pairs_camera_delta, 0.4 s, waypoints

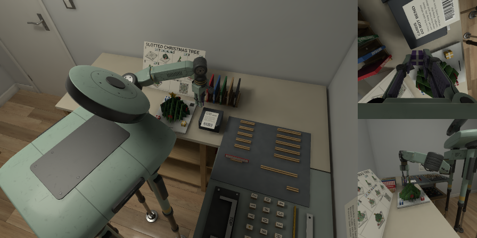R 124 -100 1313, 9 63 77, -68 60 -42, 25. Base. Camera 1097, -9 -63 -77

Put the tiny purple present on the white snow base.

position x=-39 y=-27 z=+84 rotation rx=-1.0 ry=-10.3 rz=-12.3 grip=-8 | base forward=+0 left=+0 turn_left=+0.0
